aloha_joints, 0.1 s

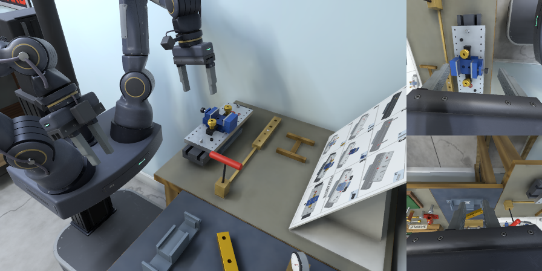R joints -57 -22 -15 126 -40 68 44, 314 -172 160, 49 5 -87, -11 99 0, 30. L joints 33 -10 55 107 -14 73 -73, 352 154 188, 25 -4 -97, -96 11 -25, 90. Torso joints 407. Base. Camera 729 -432 547, -42 68 -60, 84 54 2
[0.571, -0.179, 0.968, 1.863, -0.239, 1.267, -1.276, 0.82, -1.001, -0.392, -0.262, 2.206, -0.703, 1.185, 0.773, 0.27, 0.407, 0.000, 0.000, 0.000]

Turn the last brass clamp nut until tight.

[0.537, -0.283, 0.885, 1.887, -0.161, 1.245, -1.353, 0.82, -1.001, -0.392, -0.262, 2.206, -0.703, 1.184, 0.774, 0.27, 0.407, 0.000, 0.000, 0.000]
